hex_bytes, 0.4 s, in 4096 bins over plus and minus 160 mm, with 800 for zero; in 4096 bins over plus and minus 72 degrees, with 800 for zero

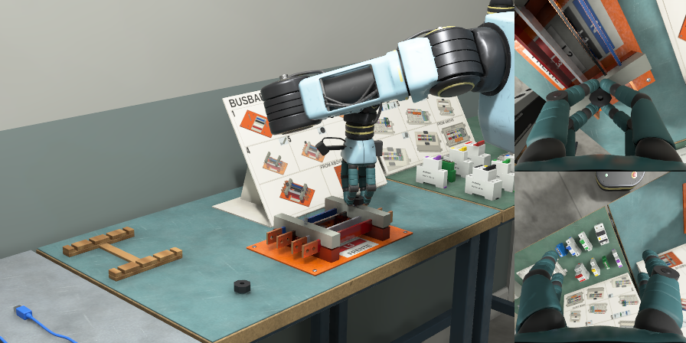R 550 372 1925, 0 100 0, -94 0 -34, 112, tips 19 -66 131, 19 66 131, -19 66 131, -19 -66 131. L 211 584 1687, 0 100 0, -14 0 99, 0, tips 19 7 129, 19 -9 130, -19 -8 130, -19 8 130. Base. Camera 1511, 0 30 95, 100 0 0

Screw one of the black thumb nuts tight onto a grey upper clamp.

8008008008008008000008008008008008008008008008008008008007FE7FA7FE8067FFD55FFF7FE81D8158007E480F8007EE80E80082180F800800800
